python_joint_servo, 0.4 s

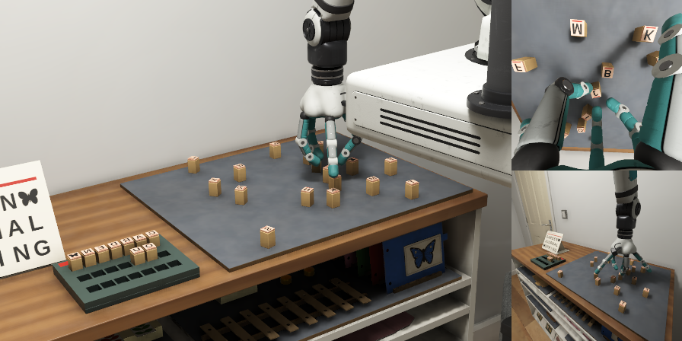R joints 11 48 108 0 24 -46, 543 -90 911, 0 0 -100, 82 58 0, 33, tips 0 -25 147, 112 -36 129, 14 20 147, -14 20 147, -112 -36 129. Torso joints 840. Base. Camera -535 853 1444, 76 -54 -36, -59 -80 -4
arm.servo_j([0.185, 0.834, 1.883, -0.001, 0.424, -0.802])
arm.gripper.move(0.033)
arm.move_thumb(0.000, -0.025, 0.147)
arm.move_index(0.112, -0.036, 0.129)
arm.move_middle(0.014, 0.020, 0.147)
arm.move_ring(-0.014, 0.020, 0.147)
arm.move_little(-0.112, -0.036, 0.129)
torso.move(0.840)
base.move(0.000, 0.000, 0.000)

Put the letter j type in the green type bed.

arm.servo_j([0.187, 0.870, 1.867, -0.003, 0.404, -0.811])
arm.gripper.move(0.022)
arm.move_thumb(0.000, -0.019, 0.147)
arm.move_index(0.113, -0.036, 0.129)
arm.move_middle(0.012, 0.016, 0.147)
arm.move_ring(-0.012, 0.016, 0.147)
arm.move_little(-0.112, -0.037, 0.129)
